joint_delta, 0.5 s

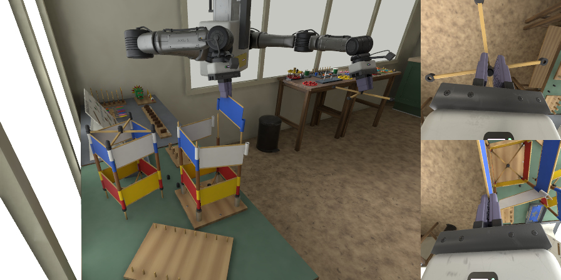R joints 72 115 -64 123 92 -84 45, 276 -583 428, 20 -14 -97, -57 -82 0, 2. L joints 92 -12 -86 35 84 -66 10, 706 -143 391, 37 -29 -88, -62 -79 1, 14. Torso joints 403. Camera 598 -1286 676, -42 77 -48, 88 48 -1

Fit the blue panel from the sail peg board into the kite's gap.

R496502485504491518503498 L500500500500500500500486
